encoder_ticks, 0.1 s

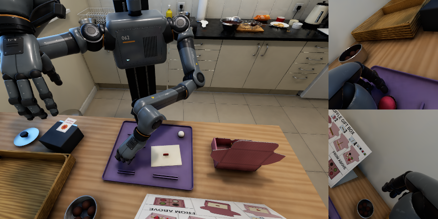R joints 53 78 -13 119 78 -98 46, 538 -280 1239, 0 0 -100, 100 0 0, 96, tips 17 -13 122, 29 106 123, 6 107 125, -18 107 121. L joints 50 13 -52 84 52 -63 10, 553 -160 885, -14 -11 -98, -54 84 -1, 31, tips 17 -14 124, 26 -79 125, 6 -44 75, -13 -40 66. Torso joints 656. Camera 884 -88 1481, -66 18 -73, 27 96 -1
2652,2939,1896,3407,2937,930,2575,96,17,-13,122,29,106,123,6,107,125,-18,107,121,2615,2192,1458,3009,2638,1335,2164,31,17,-14,124,26,-79,125,6,-44,75,-13,-40,66,656

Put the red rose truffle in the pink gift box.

2652,2938,1895,3407,2937,930,2575,96,17,-13,122,29,106,124,6,107,125,-18,107,121,2615,2193,1457,3009,2638,1337,2164,27,17,-18,124,26,-75,125,6,-44,75,-13,-40,66,656
